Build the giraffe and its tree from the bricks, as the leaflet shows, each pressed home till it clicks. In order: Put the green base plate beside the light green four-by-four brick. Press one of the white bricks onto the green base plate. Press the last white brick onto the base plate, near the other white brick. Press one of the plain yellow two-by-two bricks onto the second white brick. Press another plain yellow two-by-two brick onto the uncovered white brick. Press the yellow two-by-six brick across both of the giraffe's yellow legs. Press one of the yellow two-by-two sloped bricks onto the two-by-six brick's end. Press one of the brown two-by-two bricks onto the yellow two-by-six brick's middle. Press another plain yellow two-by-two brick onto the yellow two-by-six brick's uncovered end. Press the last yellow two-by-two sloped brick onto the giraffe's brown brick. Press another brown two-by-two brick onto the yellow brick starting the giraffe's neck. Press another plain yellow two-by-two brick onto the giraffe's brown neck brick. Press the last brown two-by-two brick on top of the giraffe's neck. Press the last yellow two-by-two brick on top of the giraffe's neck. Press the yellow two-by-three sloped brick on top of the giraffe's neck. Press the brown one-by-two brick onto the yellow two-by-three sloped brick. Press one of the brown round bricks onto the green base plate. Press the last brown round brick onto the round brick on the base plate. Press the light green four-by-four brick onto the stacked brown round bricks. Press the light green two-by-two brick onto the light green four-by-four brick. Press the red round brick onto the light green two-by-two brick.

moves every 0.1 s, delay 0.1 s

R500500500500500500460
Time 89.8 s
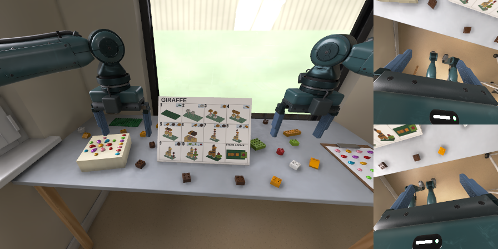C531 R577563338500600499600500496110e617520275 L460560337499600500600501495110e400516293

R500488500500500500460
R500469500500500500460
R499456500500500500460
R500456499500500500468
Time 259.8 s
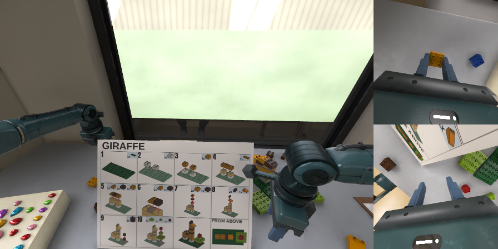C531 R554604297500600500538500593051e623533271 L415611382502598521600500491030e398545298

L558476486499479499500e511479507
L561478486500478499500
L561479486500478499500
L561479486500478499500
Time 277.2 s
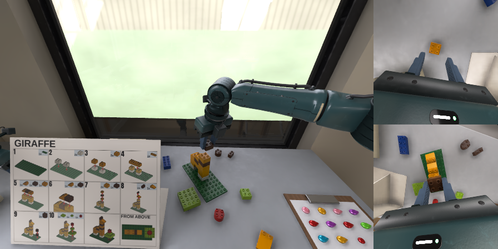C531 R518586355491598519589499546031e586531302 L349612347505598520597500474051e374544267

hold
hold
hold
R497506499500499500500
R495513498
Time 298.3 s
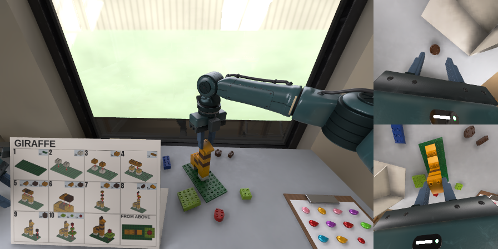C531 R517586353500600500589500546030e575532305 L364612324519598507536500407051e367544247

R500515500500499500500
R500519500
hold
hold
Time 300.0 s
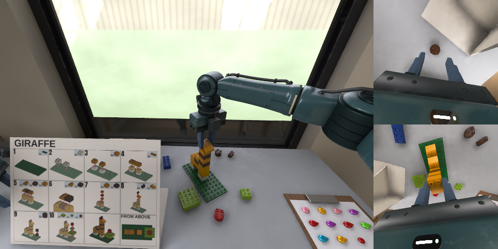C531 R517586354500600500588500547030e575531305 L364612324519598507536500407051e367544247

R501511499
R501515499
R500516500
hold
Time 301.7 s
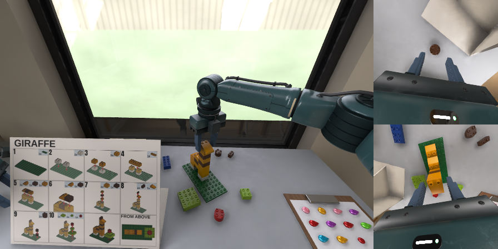C531 R517587353499600500588500547051e575532305 L364612324519598507536500407051e367544247

R500497500
R500484500
R500471503
R501466518503497501500
R503472534505494503500e485489500
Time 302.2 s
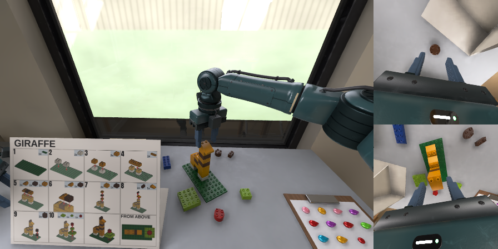C531 R517581354499600500588500547051e574530305 L364612324519598507536500407051e367544247

R514493544508491505500e493500502
R528516544510489506500e509512502
R541534534510489506500
R547540522509489506500
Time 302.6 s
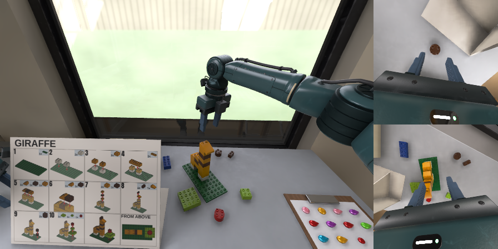C531 R522577370492599510582500557051e573529305 L364612324519598507536500407051e368544247

R549542515508489506500
R549542513508489507500
R549543511508490507500
R547542510507490507500e528526485
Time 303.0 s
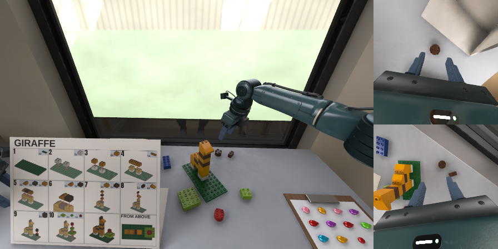C531 R540592377482597519573500568051e589541301 L364611324519598508536500407051e367544247

R539538509506492506500
R530532507504494504500
R516519503502496502500
R506506501
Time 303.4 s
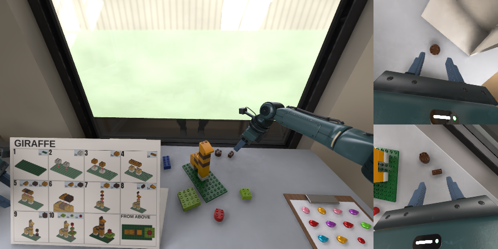C531 R559610382469592525563500578051e597552296 L364612324519598508536500407051e367544247

hold
hold
R491509505500503500500
R483518509500506500500
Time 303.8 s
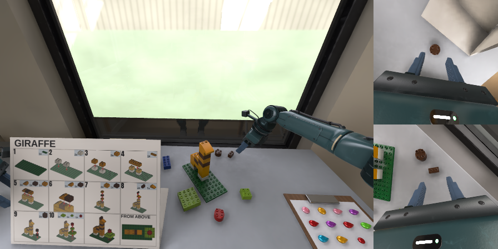C531 R560612382468591525562500578051e598553296 L364612324519598507536500407051e367544247

R482523510500505500500
R488522509
R491522507
R492522506500501500500
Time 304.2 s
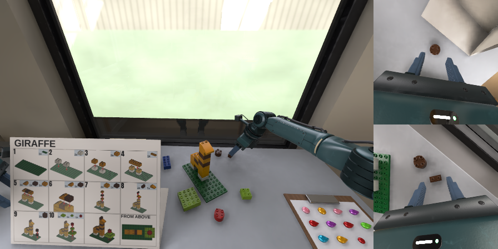C531 R555619385470591527566500575051e590557299 L364612324519598507536500407051e367544247

R496513504
hold
hold
hold
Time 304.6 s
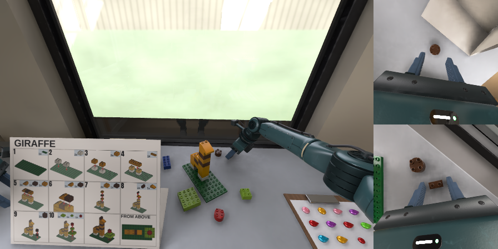C531 R552626388470591527567500574051e585560301 L364612324519598507536500407051e367544247

R500500500500500500460
R500500500500500500460
R500500500500500500460
R500500500500500500461
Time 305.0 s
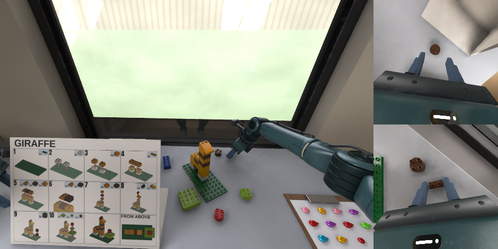C531 R552626388470591527567500574034e586560301 L364612324519598507536500407051e367544247

hold
hold
R500497499
R504485496
R507469493e522481494
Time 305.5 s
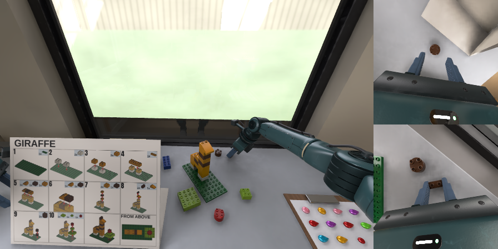C531 R552625387470591527567500574030e586560300 L364612324519598507536500407051e367544247

R499455495500502500500e517474498
R484449500500504500500e505473501
R469449503500506500500e492473507
R461450502500508500500
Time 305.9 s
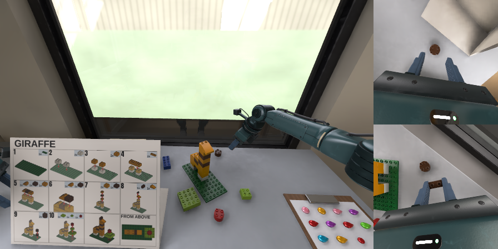C531 R551609386471591528569500572030e592551299 L364612324519598507536500407051e367544247

R458452493500509500500
R459454482500509501500
R463459469500509501500
R466463461500510501500e509472493
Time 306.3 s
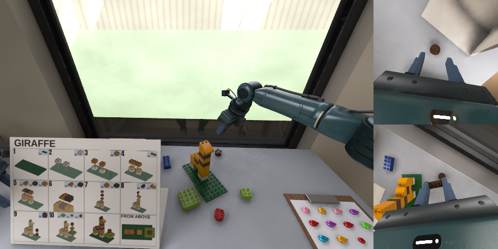C531 R534588383475591532578500563030e589539301 L364612324519598507536500407051e367544247

R467466455500510500500
R469470454500509500500
R474480459499508501500
R479490467499506501500
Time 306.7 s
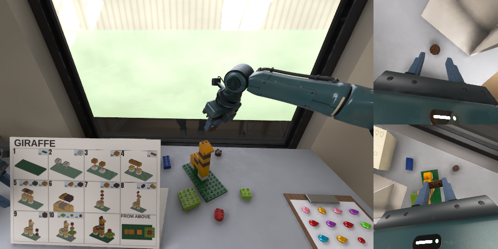C531 R521574365479591536585499552030e591528299 L364612324519598507536500407051e367544247

R488498481
R495500494500501500500
R500500500
hold
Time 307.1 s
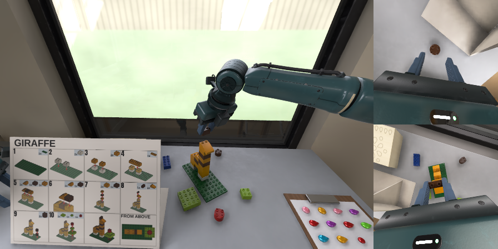C531 R515571356481591536588500547030e591526298 L364611324519598507536500407051e367544247

hold
hold
R500510500
R500518500
R500520500
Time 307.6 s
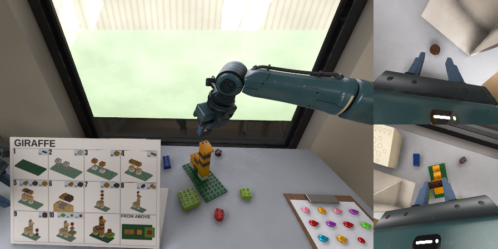C531 R515574356481591536588500547030e591526298 L364612324519598508536500407051e367544247

R500515500e500503501
R500511500
R500508501
R500510500
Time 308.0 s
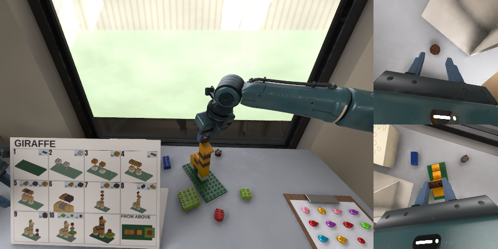C531 R515580356481591536588500547030e592529299 L364612324519598508536500407051e367544247

R500512500
R500513500
R500516500
hold
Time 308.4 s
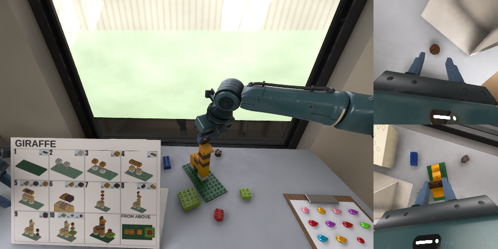C531 R515581357480591538588500547030e592530299 L364612325519598508536500407051e367544248

R500515500
R500509500
R500503499
R500501499
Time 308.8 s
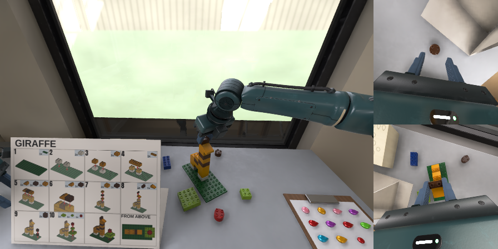C531 R515581356481591537588500547030e592530299 L364612325519598508536500407051e367544247

hold
R500501500
hold
R500501500500500500521
hold
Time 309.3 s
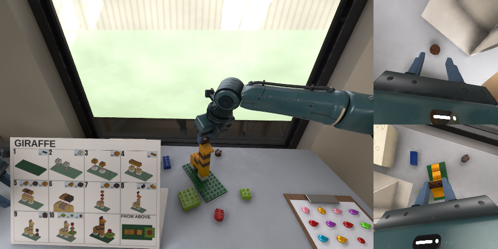C531 R515581356481591536588500547030e592530299 L364612324519598508536500407051e367544247

hold
hold
R500497500
R500484500
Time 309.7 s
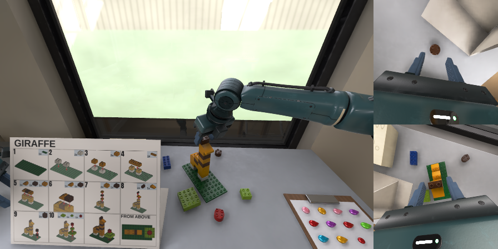C531 R515582356481591536588500547051e592530299 L364612324519598507536500407051e367544247

R501472503
R504472520500498500500
R510482539499495500500e487496505
R518506549499492500500
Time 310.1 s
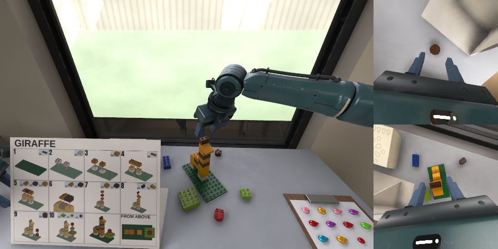C531 R516573359481591536588500548051e591527299 L364612325519598508536500407051e367544247

R525528548500491500500
R532546538500491499500
R536553526501491499500
R539559517501491500500
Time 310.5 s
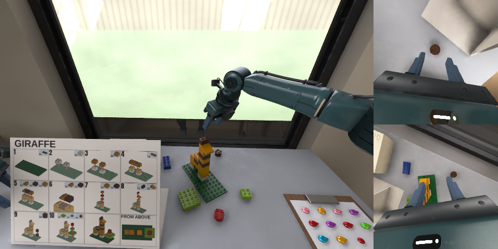C531 R525581378476592533581500558051e586535302 L364612324519598507536500407051e367544247

R539558513500492500500e510530496
R533553510500493500500e505526497
R525544507500495499500
R514526503500497499500
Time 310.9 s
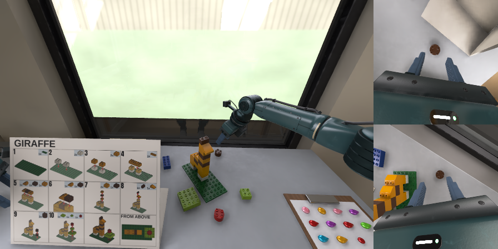C531 R540604384472591530574501567051e590547301 L364612324519598507536500407051e367544247

R504508501
hold
hold
R491515506500497500500
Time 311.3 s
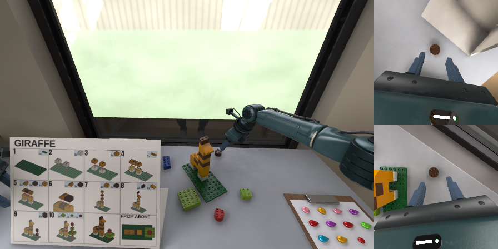C531 R544611385472592529572500569051e590551301 L364612324519598508536500407051e367544247

R484530512500494500500
R483536512500495500500
R488530509
R494518505500499500500
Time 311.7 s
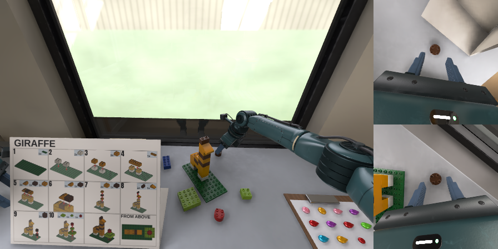C531 R539621388470591527568500573051e580557303 L364612324519598507536500407051e367544247

hold
hold
hold
R500500500501500500460
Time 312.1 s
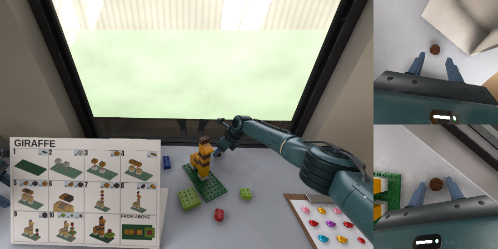C531 R537625390470591527567500574051e574560304 L364612324519598508536500407051e367544247

R500500500500500500460
R500500500500500500460
R500500500500500500460
R500500500500500500467
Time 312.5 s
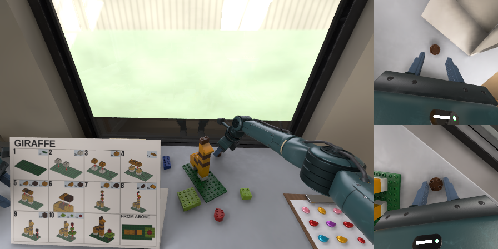C531 R537625390470591527567500574033e574560304 L364612324519598507536500407051e367544247

hold
R502492498
R507477494
R511468485501502500500e540479493
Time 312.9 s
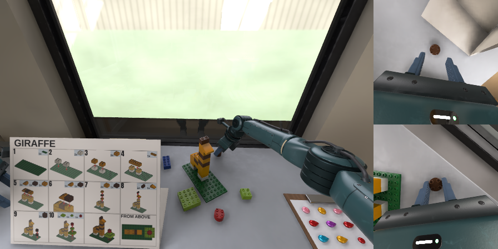C531 R537624389470591527567500574030e576559304 L364612324519598507536500407051e367544247

R510469473500504500500
R509476462500506500500
R509486451500508501500
R507495444500509501500
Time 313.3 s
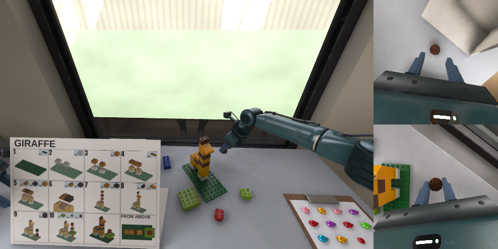C531 R542612379472591530571499570030e594551298 L364612324519598507536500407051e367544247

R497499440499510501500e536489474
R484500440499511500500 Le500500500
R470501444500511500500
R461504450500511500500e496500504
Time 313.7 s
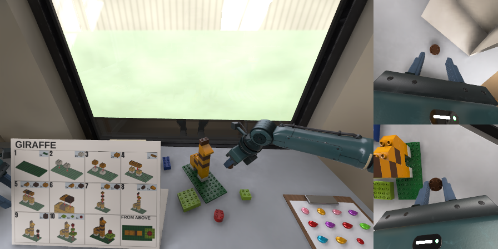C531 R541611355476591533581500559030e610548288 L364612325519598508536500407051e367544247

R462506462500509501500e487501511
R470512471499506500500
R483510484499503500500
R494504495
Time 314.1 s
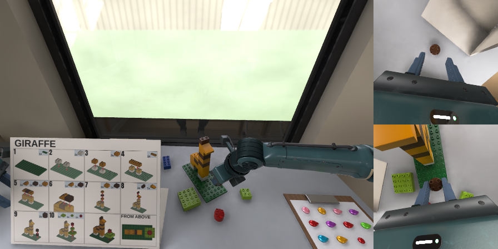C531 R527614338481591536588500548030e607548291 L364612324519598507536500407051e367544247

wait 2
R500500500
hold
R501505500500501500500
R501514500500502500500
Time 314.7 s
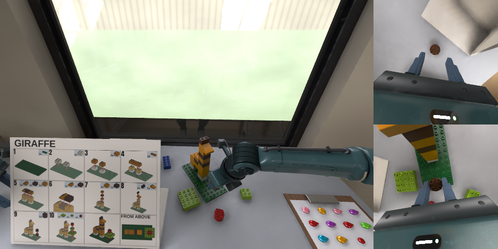C531 R525615336481591536588500548030e605549291 L364612324519598507536500407051e367544247

R500518500500502500500
R500516500
R500512500
R500509500
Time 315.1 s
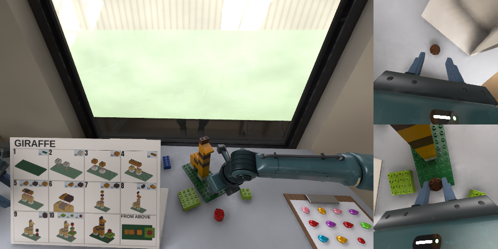C531 R526621336482591536589500546030e605552291 L364612324519598507536500407051e367544247

R500508500
R500510500
R500513500
R500517500
